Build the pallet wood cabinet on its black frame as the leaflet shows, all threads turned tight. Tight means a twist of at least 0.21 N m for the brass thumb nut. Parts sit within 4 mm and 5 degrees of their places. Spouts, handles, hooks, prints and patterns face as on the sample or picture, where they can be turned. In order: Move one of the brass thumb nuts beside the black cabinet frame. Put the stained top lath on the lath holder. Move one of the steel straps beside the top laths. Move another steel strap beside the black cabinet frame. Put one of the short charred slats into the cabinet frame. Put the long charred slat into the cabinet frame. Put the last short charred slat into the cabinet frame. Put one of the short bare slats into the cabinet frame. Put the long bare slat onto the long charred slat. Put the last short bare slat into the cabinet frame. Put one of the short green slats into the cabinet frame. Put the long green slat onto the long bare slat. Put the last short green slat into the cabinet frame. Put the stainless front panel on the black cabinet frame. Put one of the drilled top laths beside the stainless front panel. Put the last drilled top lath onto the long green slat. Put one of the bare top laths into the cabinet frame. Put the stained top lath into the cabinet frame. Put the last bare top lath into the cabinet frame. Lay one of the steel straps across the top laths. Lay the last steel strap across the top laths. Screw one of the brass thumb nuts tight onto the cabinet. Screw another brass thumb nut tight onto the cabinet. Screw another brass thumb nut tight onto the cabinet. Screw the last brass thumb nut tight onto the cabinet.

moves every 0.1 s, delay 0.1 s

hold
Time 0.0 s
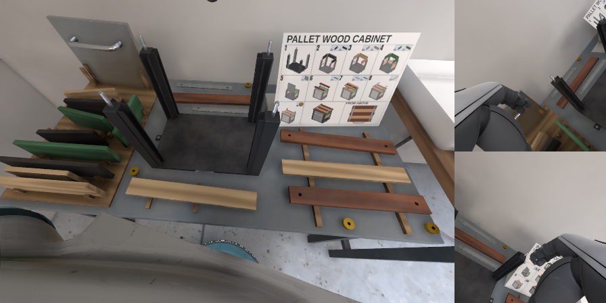C558 R500511308499600500530500595096t515488623i521606624m504606625e560478261 L406520321500600500470500404096t515512623i523394624m506394625e368532275 E517559

hold
Li501500500
Li502500500m501500500
Li502500500m502500500
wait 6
R499502499499500501500
R498504498497501503500
R496506496495501505500
R494508494493501507500e503502502
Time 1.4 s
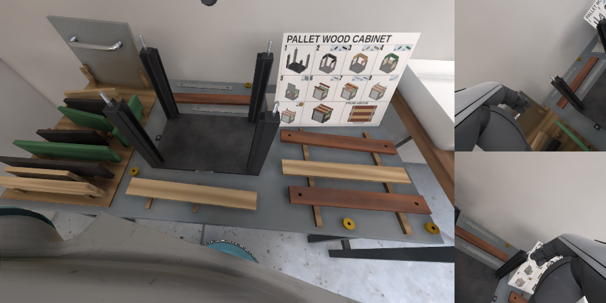C558 R499512308496600497531504595096t515488623i521606624m504606625e561478262 L406520321500600500470500404096t515512623i523394624m506394625e368532275 E517559

R492511492490502509500e503502502
R491512490488503510500e504504504
R489512488486504512500e505506506
R487511486484505514500e506507506
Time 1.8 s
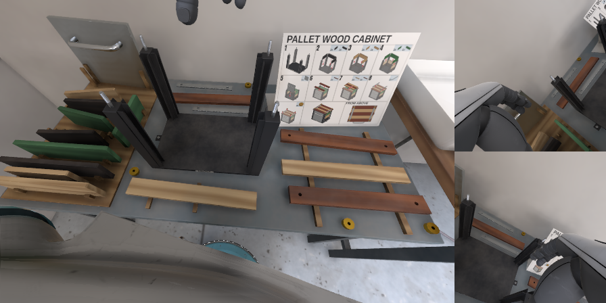C558 R495516303482597482532523592096t515488623i521606624m504606625e562480263 L406520321500600500470500404096t515512623i523394624m506394625e368532275 E517559

R485510484482506516500e507509508
R484508482480507517500e508510508
R483505480477509517500e508510508
R482501479474510518500e508511509
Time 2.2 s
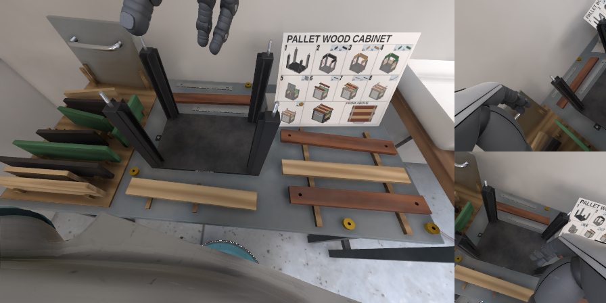C558 R487519295457581460531554578096t515488623i521606624m504606625e565483266 L406520321500600500470500404096t515512623i523394624m506394625e368532275 E517559

R481496479471512519500e509513510
R482491481468513519500e510514510
R482484483466514518500e509515510
R483478486463515518500e511516509
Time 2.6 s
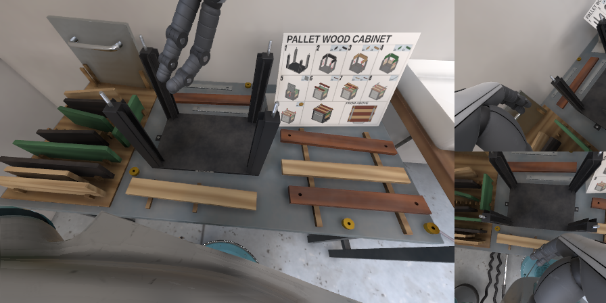C558 R478516286430543443521589540096t515488623i521606624m504606625e569489270 L406520321500600500470500404096t515512623i523394624m506394625e368532275 E517559

R485472491460516517500e511517509
R489467499457516516500e511518509
R493464507454516515500e511519509
R497462515451515513500e511521509
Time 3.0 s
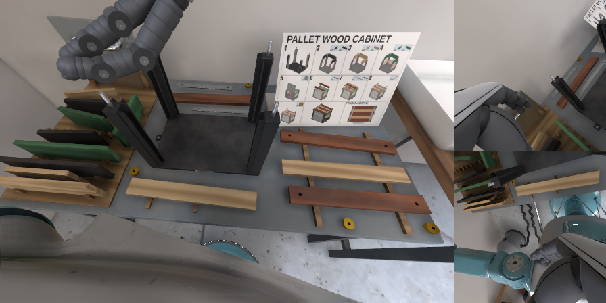C558 R471501284413489453499598478096t515488623i521606624m504606625e573495274 L406520321500600500470500404096t515512623i523394624m506394625e368532275 E517559

R502461524448514513500e511522509
R509458536446515515500e516525507
R521453548445518518500e524528504
R536453556447521519500
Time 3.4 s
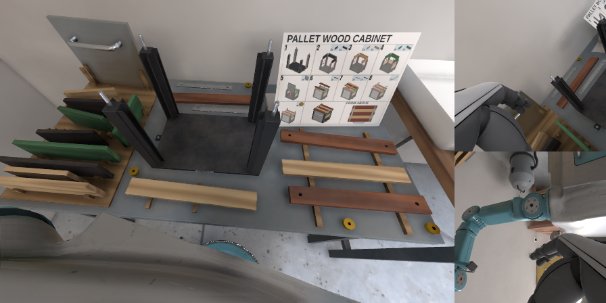C558 R473481298414449500470551420096t515488623i521606624m504606625e579504277 L406519321500600500470500404096t515512623i523394624m506394625e368531274 E517559

R549462558449521518500
R557477556450518516500
R561493553449515515500
R562508547449512514500
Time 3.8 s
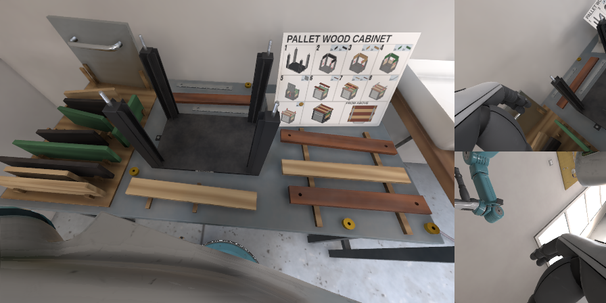C558 R496468325437455563442474423096t515488623i521606624m504606625e593516274 L406520321500600500470500404096t515512623i523394624m506394625e368532275 E517559

R560521538449509512500
R558530526451507511500
R559526507456506510500
R561516486463506508500e532517465
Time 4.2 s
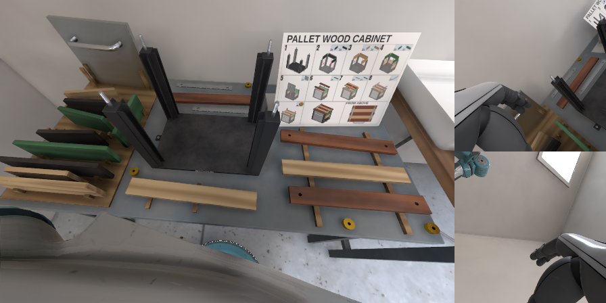C558 R522479340451503587445421472096t515488623i521606624m504606625e607527266 L406520321500600500470500404096t515512623i523394624m506394625e368532275 E517559

R558509468469505505500e531511460
R553515465472506500500e527507459
R552528479472510494500e521503464
R555539494473513490500e515500470
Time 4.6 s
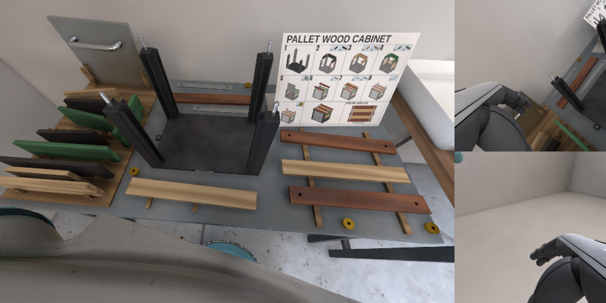C558 R547488328458540581449415516096t515488623i521606624m504606625e620533249 L406520321500600500470500404096t515512623i523394624m506394625e368532275 E517559

R558545499473513489500e512498472
R558545494473512489500e509498476
R555542486474510490500e508500477
R550538480476509491500e507498477
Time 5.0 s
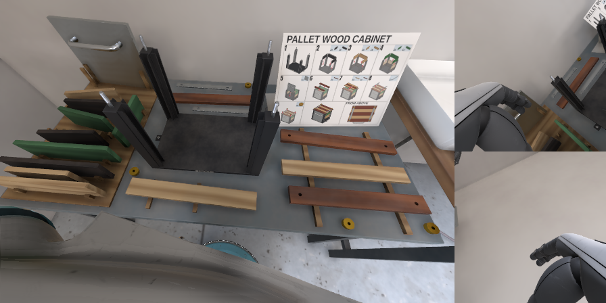C558 R573508324480575564444438556096t515488623i521606624m504606625e626533237 L406520321500600500470500404096t515512623i523394624m506394625e368532275 E517559

R545534475477507492500e506499478
R540529470478505493500e504500483
R536525468480504495500e503498484
R531521468481503496500
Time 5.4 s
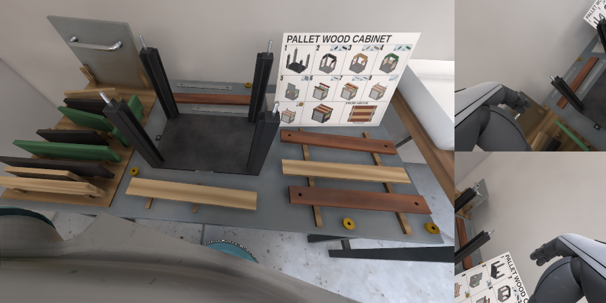C558 R592523311494593537446466577096t515488623i521606624m504606625e628533227 L406520321500600500470500404096t515512623i523394624m506394625e368532275 E517559

R526517469483502496500
R522514471485501497500
R518511473487500498500
R515509476489500498500
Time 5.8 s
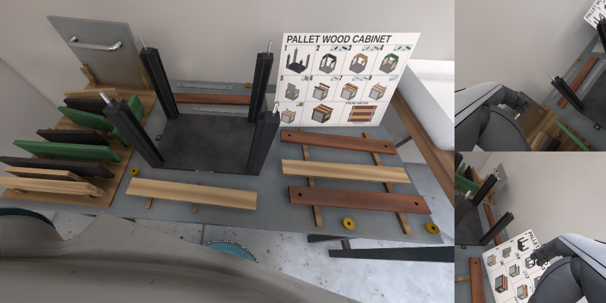C558 R603530297498599514447487584096t515488623i521606624m504606625e629532220 L406520321500600500470500404096t515512623i523394624m506394625e368532275 E517559

R512507480491500499500
R509505484493500499500
R506503488495500499500
R504501493497500500500
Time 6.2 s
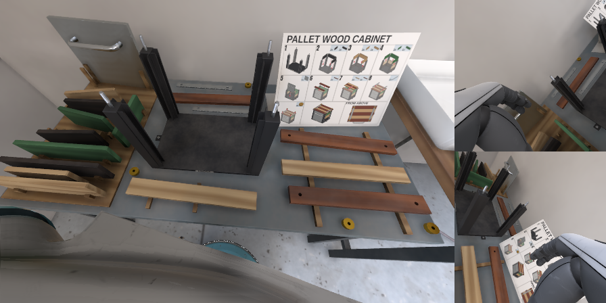C558 R608533288500600502446498584096t515488623i521606624m504606625e629532216 L406520321500600500470500404096t515512623i523394624m506394625e368532275 E517559

R502501497
hold
R500500500
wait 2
R500494500
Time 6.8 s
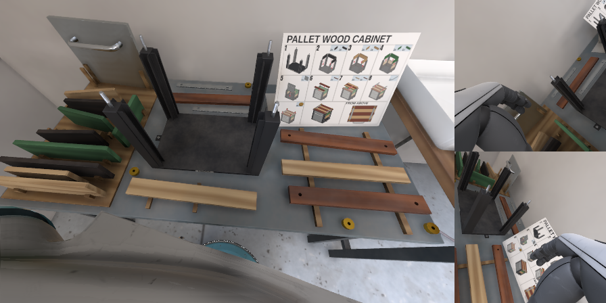C558 R608533287500600500446500584096t515488623i521606624m504606625e630532215 L406520321500600500470500404096t515512623i523394624m506394625e368532275 E517559

R500487500
R502483498
R506483495
R512488491500501500500
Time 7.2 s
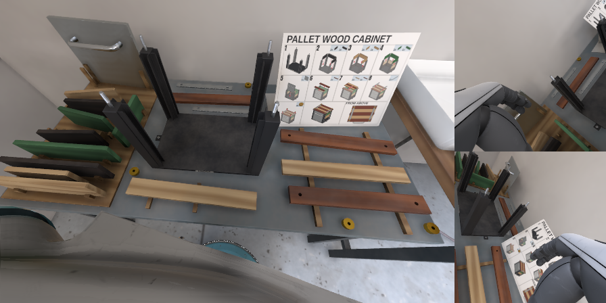C558 R609528286500600500446500584096t515488623i521606624m504606625e629531218 L406520321500600500470500404096t515512623i523394624m506394625e368532275 E517559

R517496487
R521508482
R523520479
R522528477500500499500
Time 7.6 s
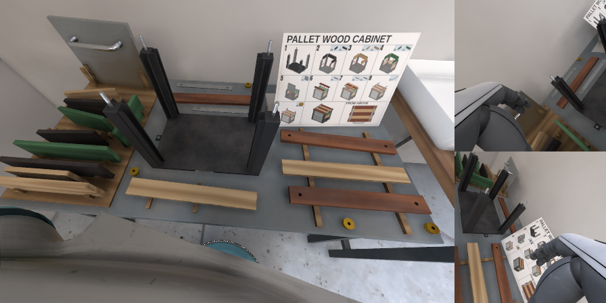C558 R615527281500600500447500585096t515488623i521606624m504606625e630530214 L406520321500600500470500404096t515512623i523394624m506394625e368532275 E517559

R519531477499499499500
R514528482
R508522489500499500500
R504514495
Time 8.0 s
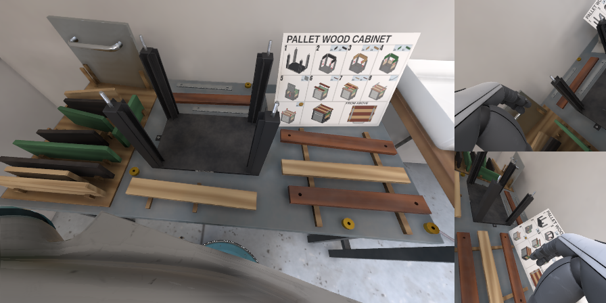C558 R623539272500600500446501584096t515488623i521606624m504606625e628531197 L406520321500600500470500404096t515512623i523394624m506394625e368532275 E517559

R501506498
R500502500
hold
hold
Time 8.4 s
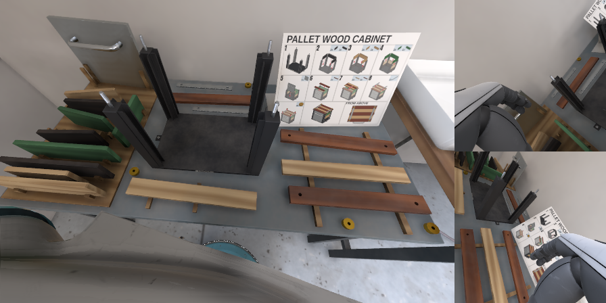C558 R624543270500600500446500584096t515488623i521606624m504606625e627531193 L406520321500600500470500404096t515512623i523394624m506394625e368532275 E517559

hold
B502499495
B506498483
B512496468
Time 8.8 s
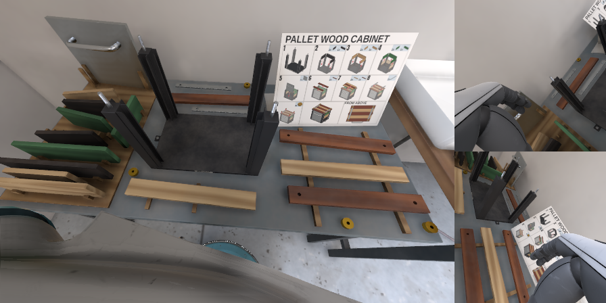C558 R624543270501600500446500584096t515488623i521606624m504606625e627531194 L406520321500600500470500404096t515512623i523394624m506394625e368532274 E517559

B517495455
B520493444
B523492436
B525491432
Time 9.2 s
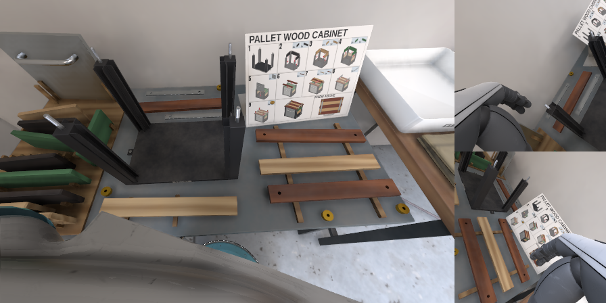C558 R624543270501600500446500584096t515488623i521606624m504606625e627531195 L406520321500600500470500404096t515512623i523394624m506394625e366532270 E517559

B525491431
B524491433
B523492438
B519493447
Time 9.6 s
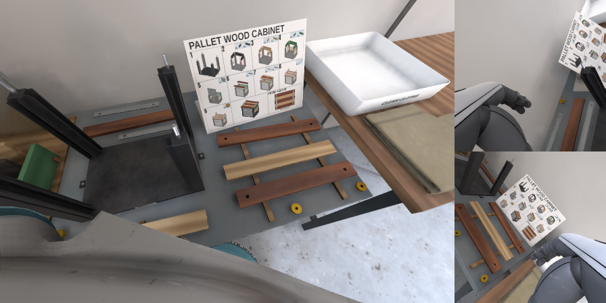C558 R624543270500600500446500584096t515488623i521606624m504606625e626531195 L406520321500600500470499404096t515512623i523394624m506394625e366532270 E517559

B515495458
B510496472
B505498487
hold
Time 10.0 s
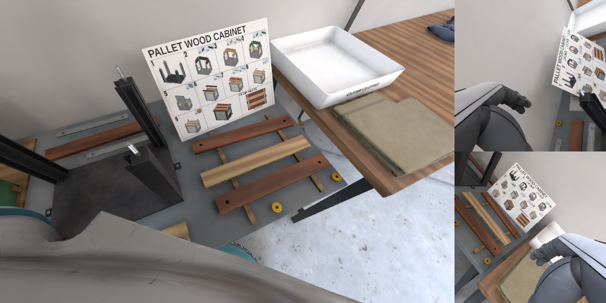C558 R624543270500600500446500584096t515488623i521606624m504606625e626531193 L406520321500600500470499404096t515512623i523394624m506394625e367532274 E517559

hold
hold
hold
hold
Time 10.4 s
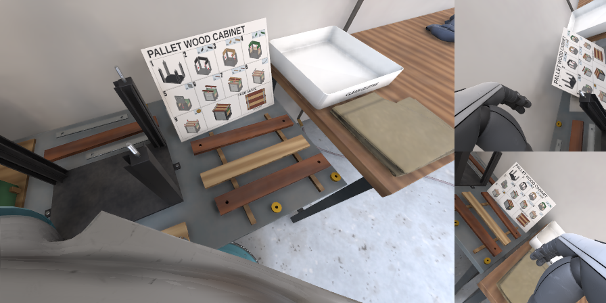C558 R624543270500600500446500584096t515488623i521606624m504606625e627531193 L406520321500600500470500404096t515512623i523394624m506394625e368532275 E517559

E511497
E537492
E570484
E601478
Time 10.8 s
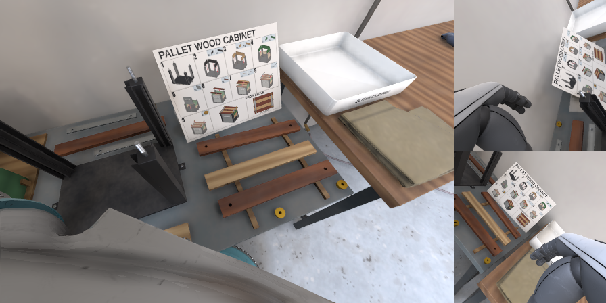C557 R627543259500600500453500588096t515488623i521606624m504606625e623531181 L414520329500600500462500407096t515512623i523394624m506394625e372532285 E522558

E621473
E627472
E616474
E590480
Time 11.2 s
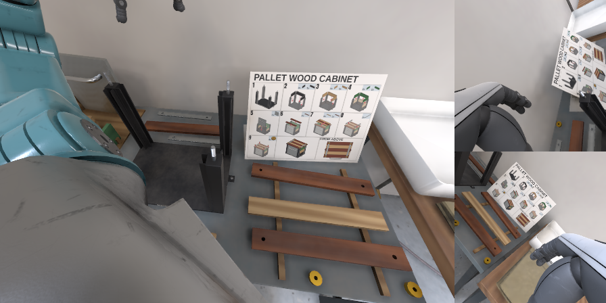C551 R622545190500600500503500600096t515488623i521606624m504606625e580533125 L472522356500600500421500438096t515512623i523394624m506394625e414534339 E551551

E554488
hold
hold
hold
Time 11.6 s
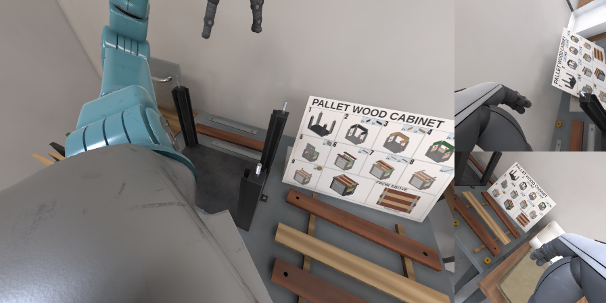C548 R608546160500600500527500596096t515488623i521606624m504606625e552534107 L503523358500600500409500459096t515512623i523394624m506394625e443535356 E565548

hold
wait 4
L502501499500501500500
L504503499501503500500
L506505498501505500500
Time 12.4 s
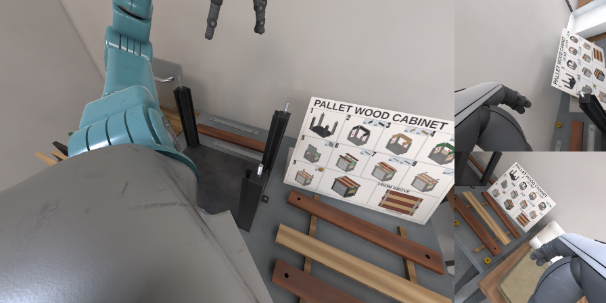C548 R608546159500600500528500596096t515488623i521606624m504606625e551534107 L504523358500600500408500461096t515512623i523394624m506394625e443535356 E566548

L508506497501506500500
Re500500499 L510506496501508500500e504505502
L512507495501509500500e506506503
L514508493502510499500e507507503
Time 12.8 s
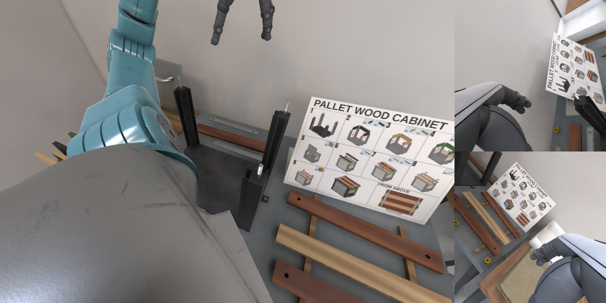C548 R608546159500600500528500596096t515488623i521606624m504606625e551534107 L508526356500600502404500471096t515512623i523394624m506394625e444537356 E566548

L516509492503512499500e508506503
L518508490503513499500e508504503
L519508488503514499500e509503503
L519508486503515499500e510502503
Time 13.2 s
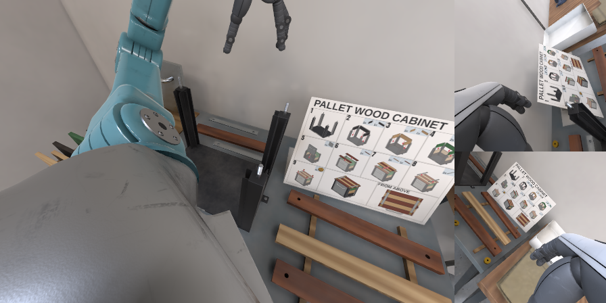C548 R608546159500600500528500596096t515488623i521606624m504606625e551534107 L515530352502600506401502488096t515512623i523394624m506394625e447539357 E566548

L520508485504515499500e513503504
L520507484504515499500
L520506483504515499500e511498503
L518505482504514499500e511495502
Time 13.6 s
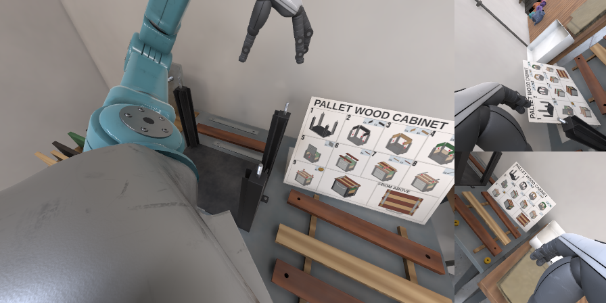C548 R608546159500600499528500596096t515488623i521606624m504606625e551534107 L523533346504599511401503511096t515512623i523394624m506394625e452539359 E566548

L516505482505514500500e511496503
L515505484505513500500e510494502
L514504485504512500500e508495502
L511503486504510499500e506494501
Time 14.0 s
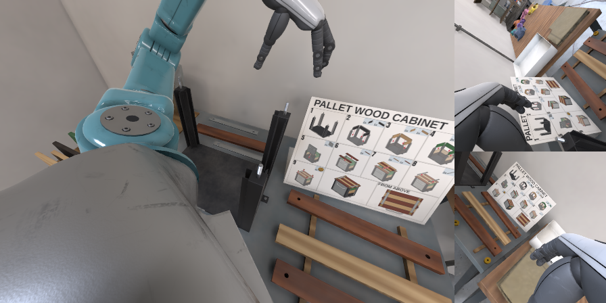C548 R608546159500600500528500596096t515488623i521606624m504606625e551534107 L530535339507598517405502531096t515512623i523394624m506394625e457538360 E566548

L508503488503508499500e504497501
L507503491502507500500e503497501
L505502493502505500500e503495500
L503501496502503500500
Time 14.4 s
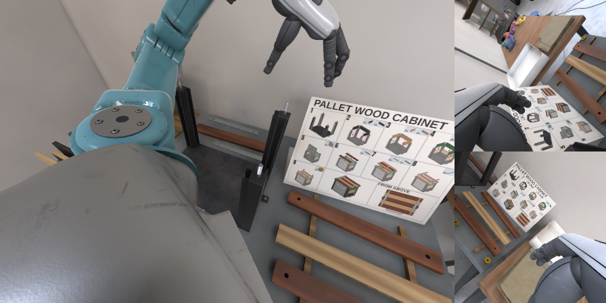C548 R608546159500600500528500596096t515488623i521606624m504606625e551534107 L534536334510597521409500542096t515512623i523394624m506394625e460536360 E566548

L501500498501502500500
hold
L500500500
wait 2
L501494504t500496501i500508501m500505500
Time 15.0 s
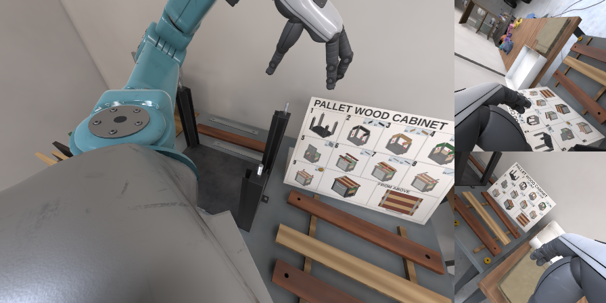C548 R608546159500600500528500596096t515488623i521606624m504606625e551534107 L534536333511597522411500545096t515512623i523394624m506394625e461535360 E566548

L502488509t500490501i500514501m500511500
L504488518t500489501i501514500m500512500
L505493528t500487500i501511500m500512500
L506505535t500488500i500512500m500512500
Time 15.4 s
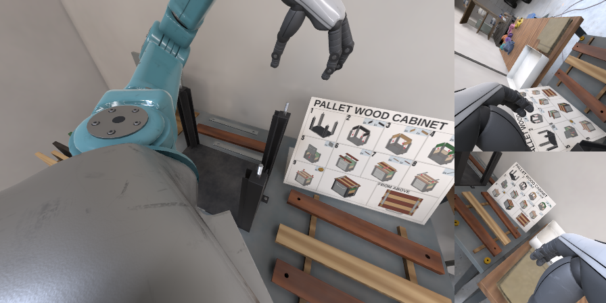C548 R608546159500600500528500596096t515488623i521606624m504606625e551534107 L535533337511597522411500545082t515503624i524408625m506404625e463535360 E566548

L505517538t500488500i500513500m500512500
L504529538t500488500i500512500m500512500
L503537537t500489500i500505500m500511500
L502542536t500492500i500503500m500505500
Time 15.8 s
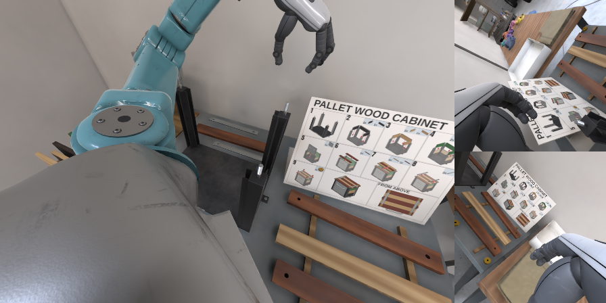C548 R608546159500600500528500596096t515488623i521606624m504606625e551534107 L538539353511597521411500545052t515488624i524423625m506419625e458537360 E566548

L502543534t500497500m500504500
L503544532t500501500m501500500
L505544531t500496499i500504499m500504499
L507545530t500498500i500501500m500501500
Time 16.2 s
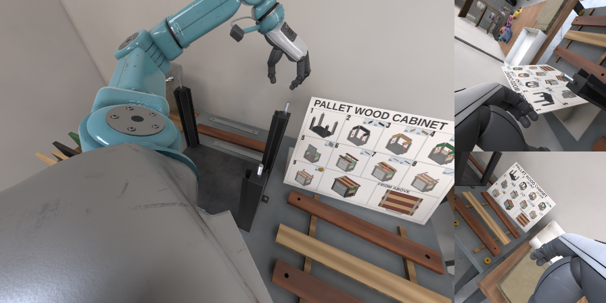C548 R608546159500600500528500596096t515488623i521606624m504606625e551534107 L539558368511597521411500545041t515482625i524426625m506425625e450538358 E566548

L509546528t500495500i500502500m500503500
L512546526t500500501i500498500m500499500
L514547524t500501500i500499500
L515548521m500499500e518515503
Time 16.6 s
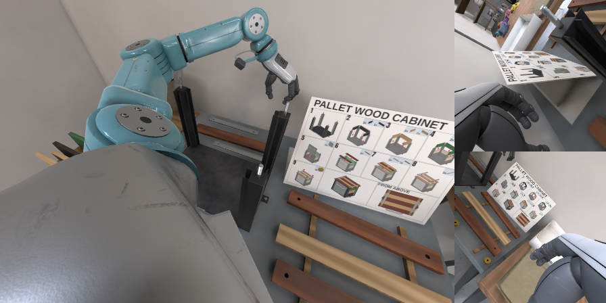C548 R608546159500600500528500596096t515488623i521606624m504606625e551534107 L543577380511597521411500545035t515478624i524428625m506428625e453542359 E566548

L515549519e519515502
L515548517
L514550515
L511550513
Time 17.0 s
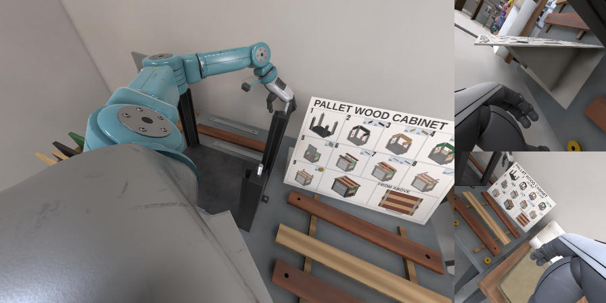C548 R608546159500600500528500596096t515488623i521606624m504606625e551534107 L550599389511597521411500545038t515480624i524427625m506427625e462549360 E566548

L509547510
L505538505500499500500
L502527502
L501514501
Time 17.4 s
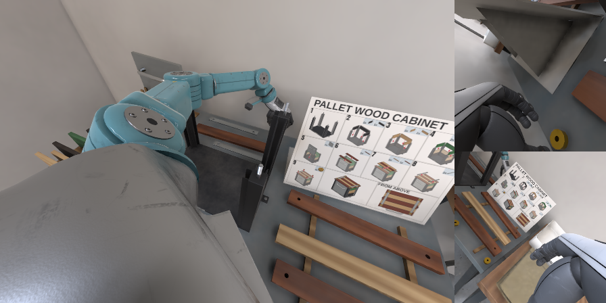C548 R608546159500600500528500596096t515488623i521606624m504606625e551534107 L554618393511597521410500545038t515480624i524427625m506427625e470558358 E566548

hold
L500500500
hold
hold
L499505500
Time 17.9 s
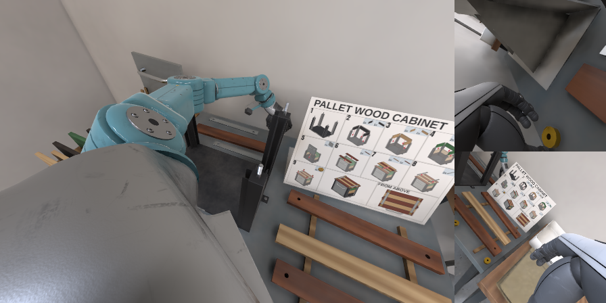C548 R608546159500600500528500596096t515488623i521606624m504606625e551534107 L554622393511597521410500544038t515480624i524427625m506427625e471560358 E566548

L498510500
L499512500
L500511500501500500500
L500510500
